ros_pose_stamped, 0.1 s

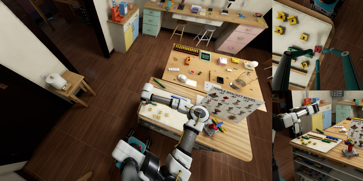R 499 130 77, 0 -1 -100, 2 100 -1, 42, tips 0 -27 199, 24 14 200, -24 14 199. Base. Camera 139 30 1005, 41 24 -88, 50 -87 0
pose: {position: {x: 0.4989, y: 0.1304, z: 0.0768}, orientation: {x: 0.011, y: 1.000, z: -0.003, w: 0.001}}
gripper: {position: 0.0425}
thumb: {thumb_x: 0.0000, thumb_y: -0.0274, thumb_z: 0.1994}
index: {index_x: 0.0244, index_y: 0.0138, index_z: 0.1999}
middle: {middle_x: -0.0240, middle_y: 0.0136, middle_z: 0.1995}
base: {forward: 0.0000, left: 0.0000, turn_left: 0.000}

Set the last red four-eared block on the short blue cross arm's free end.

pose: {position: {x: 0.4997, y: 0.1289, z: 0.0749}, orientation: {x: -0.010, y: 1.000, z: -0.002, w: 0.001}}
gripper: {position: 0.0427}
thumb: {thumb_x: 0.0000, thumb_y: -0.0276, thumb_z: 0.1995}
index: {index_x: 0.0245, index_y: 0.0139, index_z: 0.1998}
middle: {middle_x: -0.0241, middle_y: 0.0137, middle_z: 0.1995}
base: {forward: 0.0000, left: 0.0001, turn_left: 0.000}
